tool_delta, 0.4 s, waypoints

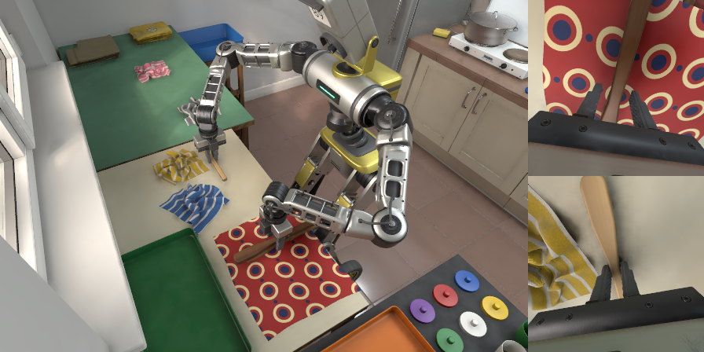R -200 904 972, 0 100 0, 88 0 48, 17. L 37 887 587, 1 100 0, 49 -1 -87, 46. Base. Camera 919, 0 72 70, 100 0 0

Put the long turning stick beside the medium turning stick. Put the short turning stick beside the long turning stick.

R500500492500500501483 L500501488500500502500 B500500500
